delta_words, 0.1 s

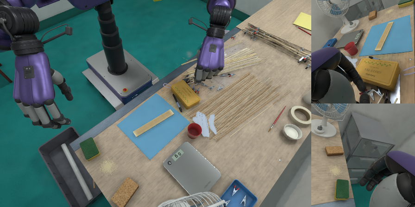R -365 636 389, 8 100 4, 7 3 -100, 88, tips 26 25 218, 37 139 219, 7 139 219, -22 140 212, -48 143 191. L 238 801 694, -10 99 -2, 15 4 99, 0, tips 29 -65 195, 31 -99 198, 11 -78 109, -17 -75 98, -39 -73 89. Camera 866, 0 84 54, 100 0 0

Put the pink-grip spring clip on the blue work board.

R right 0 close 1t500500500m500500500r500500500l500500500 L right 0 tipaway 0t499495499i501505498m500499500r500500499l501501501
